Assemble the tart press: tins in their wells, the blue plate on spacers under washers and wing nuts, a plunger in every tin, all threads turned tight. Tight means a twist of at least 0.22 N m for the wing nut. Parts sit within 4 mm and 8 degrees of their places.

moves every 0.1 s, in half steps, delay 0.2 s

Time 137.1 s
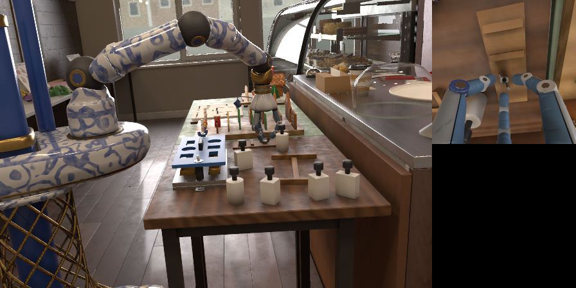C516 R536595591501600499565500576032t500476647i520512647m479512646e484502537

R500508500t500505500i496497500m504498500
R500502500t500505500i496498500m504497500
Rt500505500i496498500m504497500
Rt500501500i499500500m504497500
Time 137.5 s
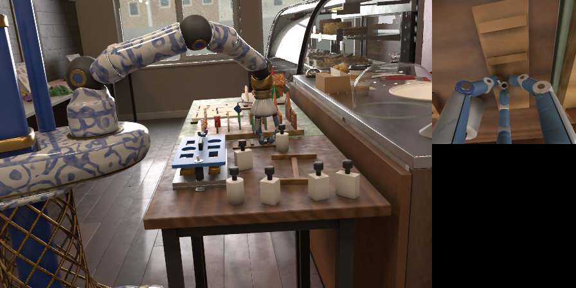C516 R536599591502600498565500576020t500483647i516509647m484510646e484504538

Rm505498500
Rm505498500
Rm503499500
R499498497t500505498i494497497m505497497
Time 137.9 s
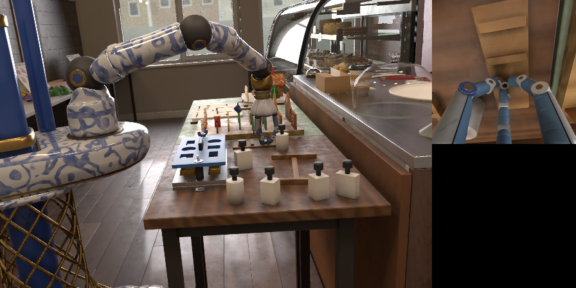C516 R536599592502600499565500576015t500485647i515508647m487507647e484504538

R495482493t500509496i489494495m509495494
R489462483t500510496i488493494m511494493
R474448460
R459448434
